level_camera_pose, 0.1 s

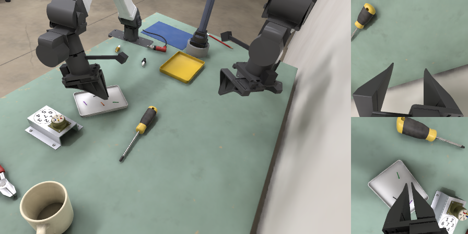R -138 503 547, 29 94 -19, 3 -20 -98, 10. L 220 388 502, -7 99 -8, 93 10 36, 75. Camera 555, 11 71 69, 99 -15 0
R465626387529594481503480402010 L555597375493599492593510536075

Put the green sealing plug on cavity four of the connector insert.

R469629390534594495507492401010
